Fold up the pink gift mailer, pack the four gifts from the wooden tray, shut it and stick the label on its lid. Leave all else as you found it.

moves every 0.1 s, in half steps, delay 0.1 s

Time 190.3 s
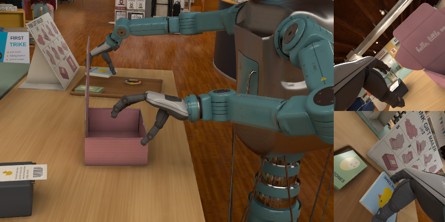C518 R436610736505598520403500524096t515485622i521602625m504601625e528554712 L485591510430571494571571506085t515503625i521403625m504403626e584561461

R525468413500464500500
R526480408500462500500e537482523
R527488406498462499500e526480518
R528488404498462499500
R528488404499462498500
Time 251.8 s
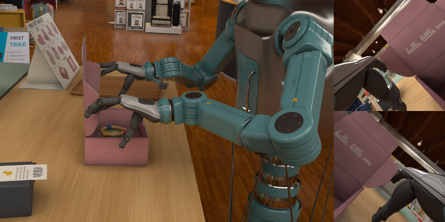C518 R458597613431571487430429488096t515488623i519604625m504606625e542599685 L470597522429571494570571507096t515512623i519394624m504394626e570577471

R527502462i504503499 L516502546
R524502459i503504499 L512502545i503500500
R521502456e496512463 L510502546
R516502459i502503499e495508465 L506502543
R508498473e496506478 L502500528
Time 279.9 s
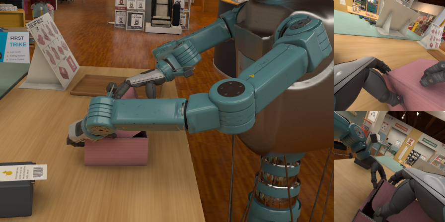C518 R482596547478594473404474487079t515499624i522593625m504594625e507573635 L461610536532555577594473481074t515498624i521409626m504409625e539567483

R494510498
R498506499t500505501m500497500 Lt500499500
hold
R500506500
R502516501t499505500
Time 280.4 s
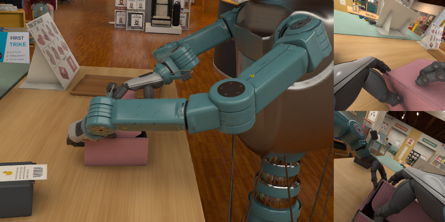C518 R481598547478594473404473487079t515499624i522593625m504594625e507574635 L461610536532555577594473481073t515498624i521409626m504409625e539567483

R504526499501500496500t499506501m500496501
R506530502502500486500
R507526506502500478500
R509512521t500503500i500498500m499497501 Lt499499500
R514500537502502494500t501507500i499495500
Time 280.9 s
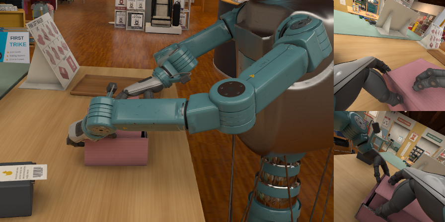C518 R483602548485595473403481487077t515502625i522592625m506595625e508576636 L461610536532555577594473481073t515497624i521409626m504409625e539567483

R521494543501502502500i499494501e494502536
R530490540499500504500t500497500i500502500m499496500
R542490529499500502500
R551492517
R546504507
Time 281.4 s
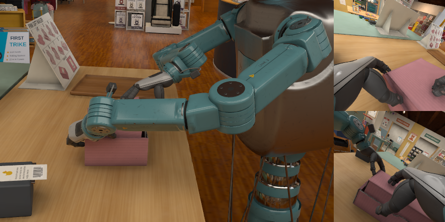C518 R491600558483595473403479487075t515503625i521591625m504594625e507577643 L461610536532555577594472481073t515497624i521409626m504409625e539567483

R532518503m500496499
R518528501m500494499
R508532500
R502532501m500495500e505508505
R502528501
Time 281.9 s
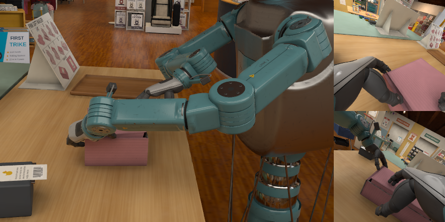C518 R497605558483595474403479487076t515502625i521592625m504593624e510581643 L461610536532555577594472481073t515497624i521409626m504409625e539567483

R500518500500500500500m499496501
hold
hold
R500502500
R502498501i500497500m500495500 L499498498t500497500m500503501
R510480503t500505499i500491500m500491500 L495480488500498500500t500491500i500506499m500509500
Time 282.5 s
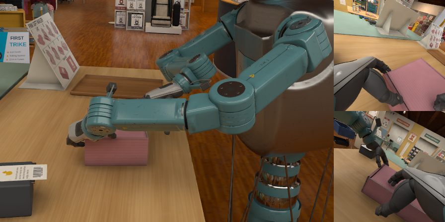C518 R497608558483595474403479487075t515502625i521592625m504592625e510582644 L461610536532555577594472481073t515497624i521409626m504409625e539567483

R514456508t500509499i500487500m500488500 L491458474t500488500i500510500m500512500e497474489
R519432522t500510499i500488500m500488500 L491442460t500489500i500511500m500512500e496464486
R516424540t500511500i500488500m500488500 L495442453499500502500t500489500i500512500m500498500
R491444562499498498500t500512500i500490500m500490500 L505458460496500515500t500490500i500512500
R465468579497494497500t500511500i500495500m500495500e486482594 L514476473492502529500t500491500i500511500
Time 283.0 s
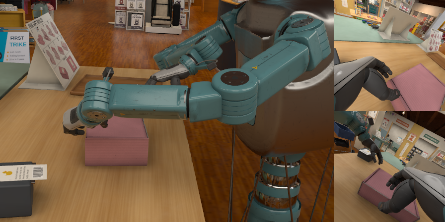C518 R500593565483595473403479487044t515514624i521574625m504574625e508578644 L459598527530556577595474482045t515482625i521424626m504419626e539561480

R454478587496494499500t500501500m500499500e492480616 L517486478490502535500t500497500i500506500
R454480589496494499500t501507499i500493499m500496499e506480618 L518488480492500535500t500497500i500503500
R454482589495494496500t500502500i500498500m500499500e518480620 L519488478492500535500t500496499i500505499m500503500
R454482589495494496500t500505499i500497499m500498499e528474620 L519488478492502535500t501484496i499512497m500507499
R454482589494494498500t501514497i500492498m500496499 L518488480490502537500t500499500i500499500m500505500
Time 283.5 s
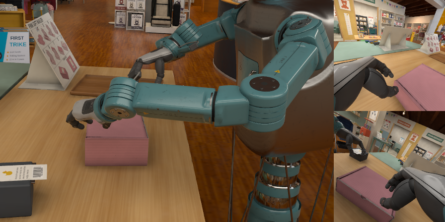C518 R488588588487594468403481482029t515524624i521567625m504569625e508573674 L463594521510569572598504482033t515473624i521435625m504417625e552560470

R454480589496494499500t500501500i500500501m500500501 L518490480490502537500i500496501m500508500
R454480589497494497500t500505499i500497500m500498500 L519490478492502535500m500511500
R452482588495494496500t499493502i500506501m500503501 L519490478492500535500t500499500i500501500m500503500
R452482588494494498500 L519490478492500535500t501486496i500509497m500501499
R454480589494494498500 L521490479492502535500t500501500i500499500m500502500
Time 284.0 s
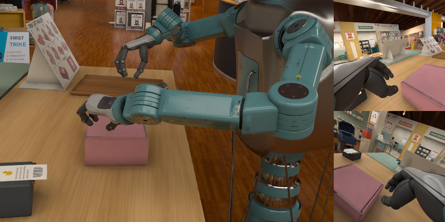C518 R476582612492593463404482477024t515528624i521566625m504568625e521564702 L468592515486575565591535480025t515471624i521435625m504427625e565561465

R454482589495494496500 L519492478490502535500m500504500
R456484581496494499500 L518492480490502537500m500504501
R473488551 L518492480491502537500m500503501
R491496518 L519492478492502535500m500502500
L518492480492502535500e536542512
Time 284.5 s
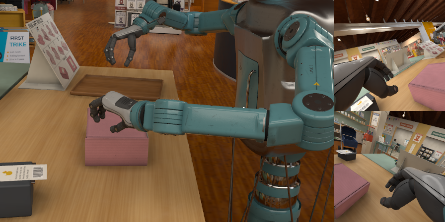C518 R466578631494591460405482473030t515525624i521569625m504569625e533554715 L472589509461571559574562474026t515473624i521433625m504432626e576566463

Re499494502 L516492480490502537500e533556522
L516492480490500537500e531562530
L516492480492500535500e526562534
L510496486496500522500e514540525
L504500495e504514509
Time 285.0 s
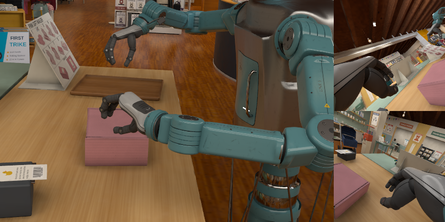C518 R466578631494592460405482473030t515525624i521569625m504569625e533553716 L476586503440560554551580468026t515473624i521433625m504432625e585579469

Le499502502
R500500500
hold
B500501500
B501507498
B503518495
L499502496 B504531492
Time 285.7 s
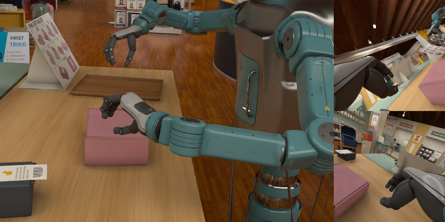C518 R466578630494591460405482474030t515525624i521569625m504569625e534553715 L476586503440559554550580468026t515473624i521433625m504432625e585581470

B506543490
B507552488
B508558486
B508560485
B508559485
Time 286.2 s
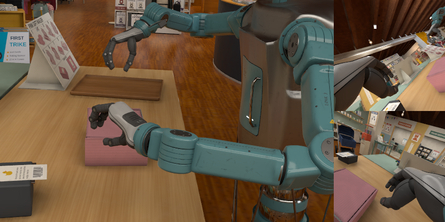C518 R468578611492591460404482478030t515525624i521569625m504569625e538553692 L471586483442559556549580466026t515473624i521433625m504432625e580581446

B508555486
B507549487
B506540490
R501500502498500499500 B504529493
B502516496
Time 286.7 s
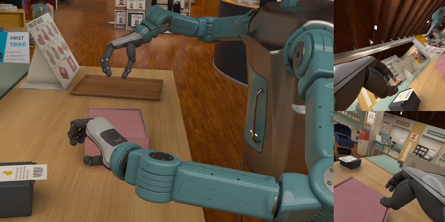C518 R468578588490592461403482482030t515525624i521569625m504569625e543553666 L465586460445559559547580463026t515473624i521433625m504432625e572581417

hold
hold
R499500502
hold
hold
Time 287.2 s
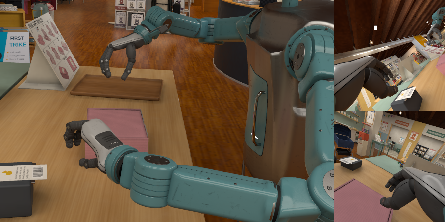C518 R468578585490591460403483483030t515525624i521569625m504569625e544553663 L464586457446559560547580463026t515473624i521433625m504432625e570581414

hold
L484528514505500505500
L469556527510500509500
L463568535512502510500
L463564535509502511500
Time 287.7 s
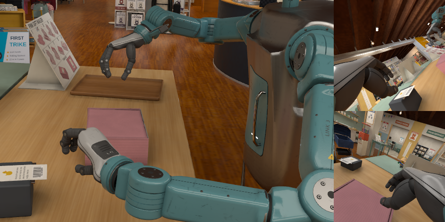C518 R468578585490591460403483483030t515525624i521569625m504569625e544553663 L461592460444555562544583466026t515473624i521433625m504432625e567588419

L463562535509500511500
L465558534508500509500
L465544534505500504500e459516542
L467532534501500502500e462504533
L470518531e468502526
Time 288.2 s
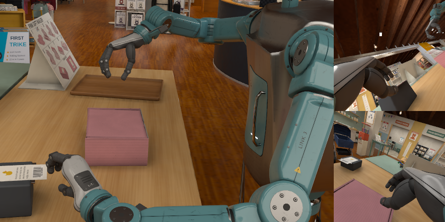C518 R468578585490591460403483483030t515525624i521569625m504569625e544553662 L451607469441545567537589473026t515473624i521433625m504432625e556599436

L475508530500500500500
L476504524
L477500523
L478500525
L479500521
